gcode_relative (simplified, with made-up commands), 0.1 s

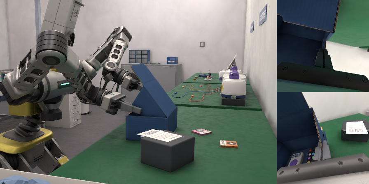R 461 -92 112, 96 3 -27, 3 -100 0, 2. L 449 116 141, 89 3 -45, -3 100 0, 2. Base. Camera 791 -1084 332, -31 94 -15, 95 32 0

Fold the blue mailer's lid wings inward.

T1 G91 G1 X0.0 Y0.0 Z0.0 A0.0 B0.0 C0.0 S3.2
T2 G91 G1 X0.0 Y0.0 Z0.0 A0.0 B0.0 C0.0 S18.2
